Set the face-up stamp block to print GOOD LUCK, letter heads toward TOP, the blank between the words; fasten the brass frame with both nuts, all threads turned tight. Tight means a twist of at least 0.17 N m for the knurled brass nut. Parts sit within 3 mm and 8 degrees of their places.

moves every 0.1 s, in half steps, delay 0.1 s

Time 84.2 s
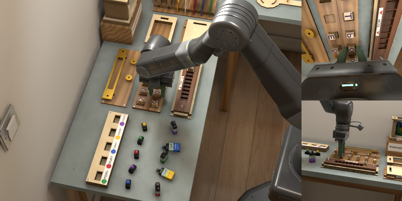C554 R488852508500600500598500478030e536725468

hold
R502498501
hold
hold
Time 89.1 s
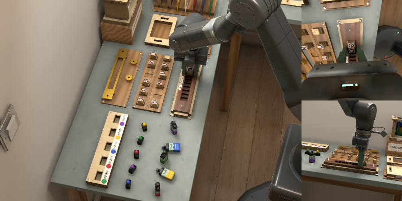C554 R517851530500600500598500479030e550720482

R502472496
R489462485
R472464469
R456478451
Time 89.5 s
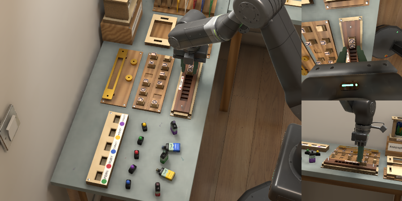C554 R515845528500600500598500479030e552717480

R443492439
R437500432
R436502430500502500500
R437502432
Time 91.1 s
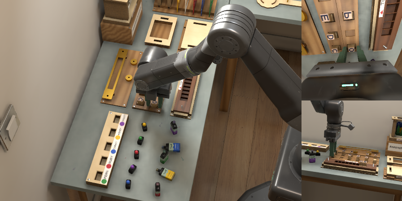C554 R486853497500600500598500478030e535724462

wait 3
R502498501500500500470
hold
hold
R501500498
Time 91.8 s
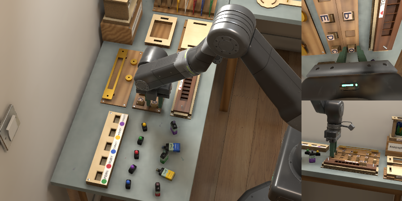C554 R486854497500600500598500478029e535724462

hold
hold
R503494499
R503474499
R505454504
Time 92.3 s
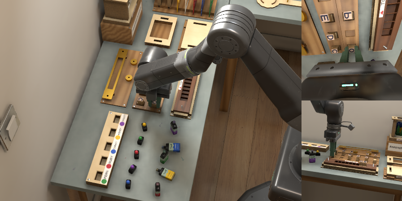C554 R486853497500600500598500478017e535724462

R519440517
R537444535
R559468555
R573492568
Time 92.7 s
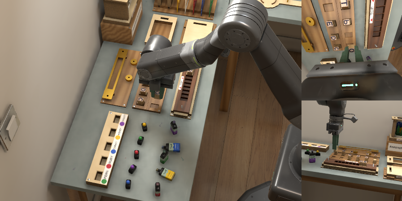C554 R488844500500600500598500478017e542717462

R576502571
R571500569
R564502560
R553506549
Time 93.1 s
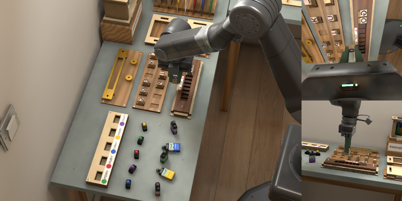C554 R505842516500600500598500478017e549715471

R542516533
R532522522
R521522511
R513514505
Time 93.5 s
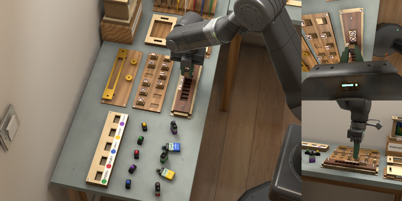C554 R514845525500600500598500478017e552716477

R506506500
hold
hold
hold
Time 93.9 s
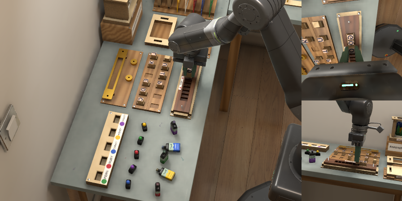C554 R516847526500600500598500478017e552717478

R502500501500498500500
R502502501
R502506501
R501508498
R501508498
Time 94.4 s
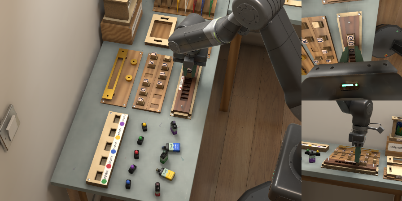C554 R516848526500600500598500479017e551717479

R501508498
R501508498
R501508498
R501506498
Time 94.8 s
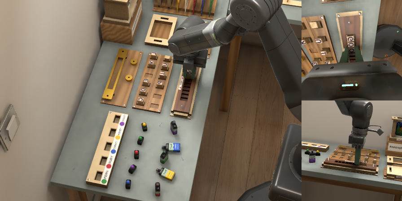C554 R516850526500600500598500479017e550719480

hold
hold
R503500499499500502513
hold
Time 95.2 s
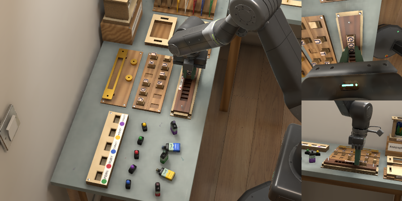C554 R516851526500600500598500479017e550719480

hold
hold
R501492498
R501474498
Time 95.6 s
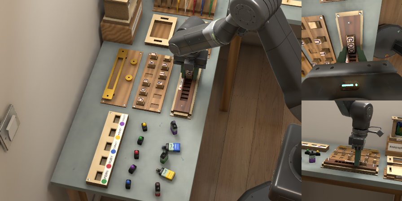C554 R516851526500600500598500479030e550719480

R492460494
R461464484
R430478470
R411492464
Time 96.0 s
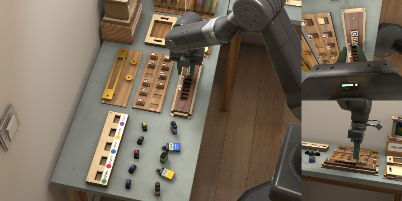C554 R510844524499600500598501479030e551716477

R403500461
R404504459
R408506461
R420508468
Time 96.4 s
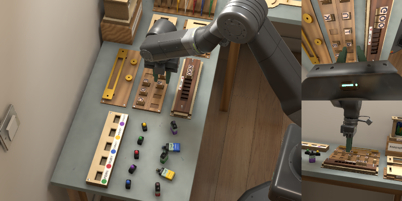C554 R489845516500600500598500479030e542722472

R436508473
R456506481
R472508488
R487518495
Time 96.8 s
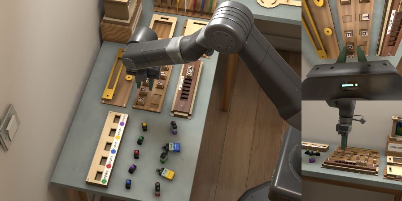C554 R477847511500600500598500479030e534727468

R496526498
R503526499
R503524499
R503514499
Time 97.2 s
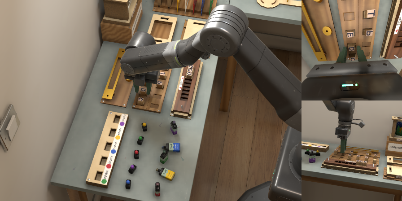C554 R476852510500600500598500479030e531731469

R500504500
R502500501
hold
hold
R501498498500500500470
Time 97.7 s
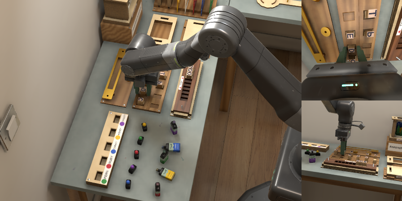C554 R476854510500600500598500479030e530732469

hold
hold
hold
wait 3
R503484499
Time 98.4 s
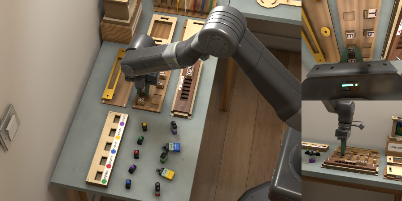C554 R476854510500600500598500479017e530732469

R503464499
R516446503
R538438507
R565454517
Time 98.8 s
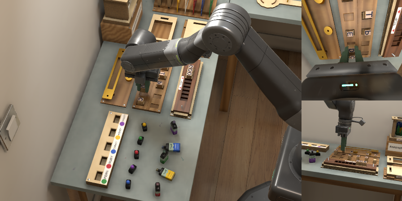C554 R477847510500600500598500479017e534728468

R588482522
R598498524
R598500524501500498500
R590502523
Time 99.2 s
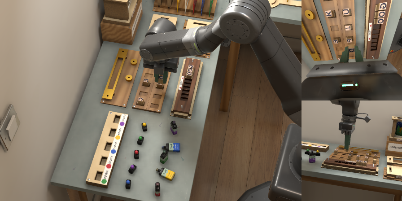C554 R494842515499600500598501479017e544719470

R578504520
R561510515
R545520512
R530522511
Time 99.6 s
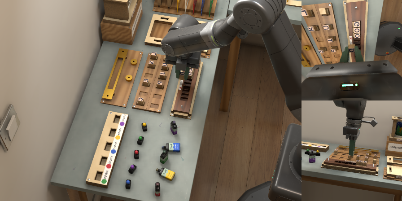C554 R511843520500600500598500479017e551715473

R518518508
R510510502
hold
hold
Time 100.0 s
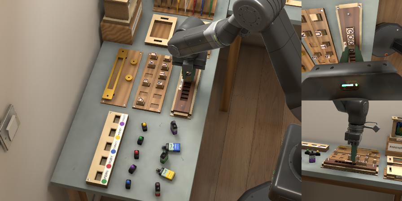C554 R515847521500600500598500479017e551716476

hold
R501500498
R500504500500502500500
R502506501
R502508501
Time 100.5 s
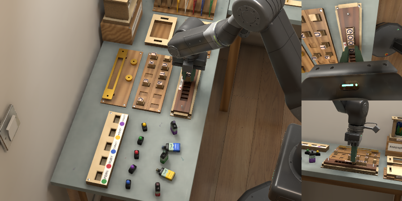C554 R515848522500600500598500478017e551716476

R501508498
R501508498
R501510498
R503510499
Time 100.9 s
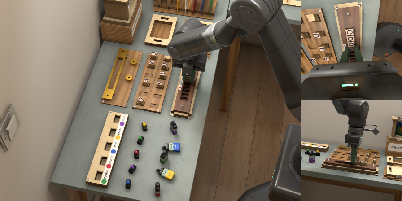C554 R515850522500600500598500478017e550717477

R501506498
hold
hold
R501502498500500500513
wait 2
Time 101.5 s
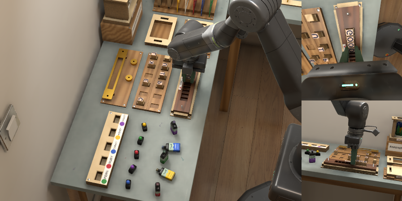C554 R515851522500600500598500478017e549718478

hold
R503492499
R503472499
R494460508
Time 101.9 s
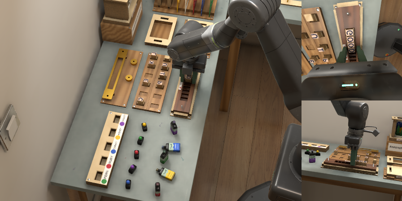C554 R515851522500600500598500478030e549718478

R474464535
R456478564
R447494580
R446504581502500501500
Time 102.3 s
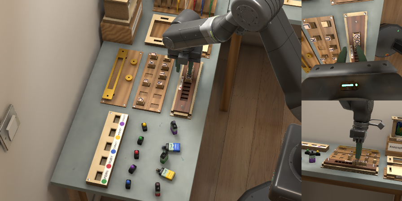C554 R510844529500600500598500478030e550719479

R452508573
R460510559
R472510540
R483510525
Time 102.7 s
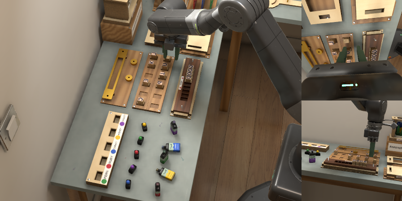C554 R499846545500600500598500478030e544730488

R493516510
R497524501
R501528498
R501522498
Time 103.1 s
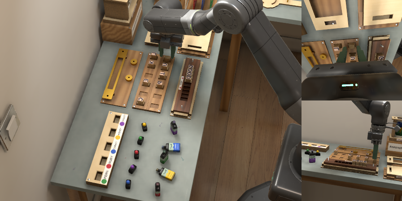C554 R497850549500600500598500478030e542734491

R503514497
R502506496
R501500498
hold
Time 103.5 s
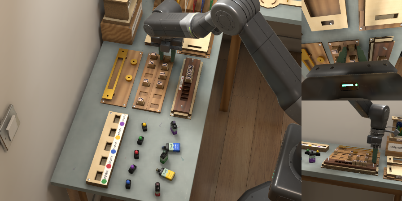C554 R497854549500600501598500478030e541736491

hold
R501498498500500500470
hold
hold
hold
